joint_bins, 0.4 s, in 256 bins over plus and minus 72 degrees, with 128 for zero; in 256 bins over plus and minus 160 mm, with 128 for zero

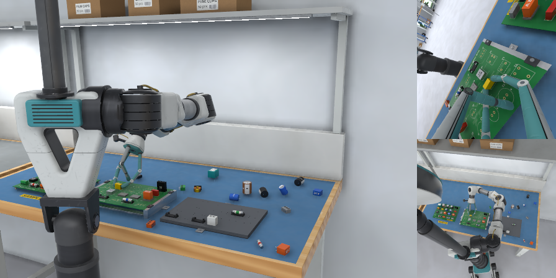R joints 84 22 -107 64 -49 92 -123, 446 5 57, -66 25 -71, 67 -24 -70, 49, tips 0 53 154, 18 8 201, -18 8 201. Torso joints 378. Base. Camera -1000 -470 599, 97 8 -25, 8 -100 -2

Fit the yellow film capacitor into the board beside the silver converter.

128 128 128 128 128 128 128 49 128 128 128 128 128 128 128 128 128 128 128 128 128
